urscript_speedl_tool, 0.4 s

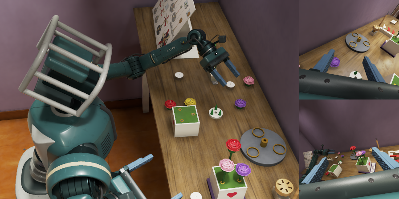R 33 805 518, 79 7 61, 58 22 -78, 110. L 312 993 1087, 60 46 -66, -72 -5 -69, 72. Base. Camera 1944, 0 71 70, 100 0 0

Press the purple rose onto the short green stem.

speedl(in_tool([0.000, 0.000, 0.000, 0.00, 0.00, 0.00]), a=5) # right
rq_move(0) # right
speedl(in_tool([-0.110, -0.082, 0.134, 0.09, -0.28, 0.06]), a=5) # left
rq_move(88) # left
set_base([0.000, 0.000, 0.000])
